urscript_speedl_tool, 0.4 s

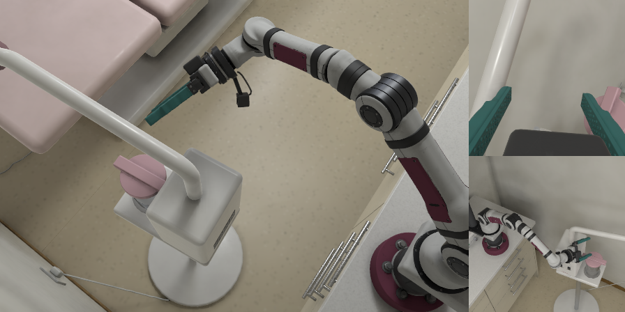R -136 739 393, -80 35 -49, -4 79 61, 80. Camera 1849, 2 92 38, 100 -2 0

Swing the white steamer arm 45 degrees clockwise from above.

speedl(in_tool([0.019, -0.126, 0.015, 0.21, 0.15, 0.53]), a=5)
rq_move(0)
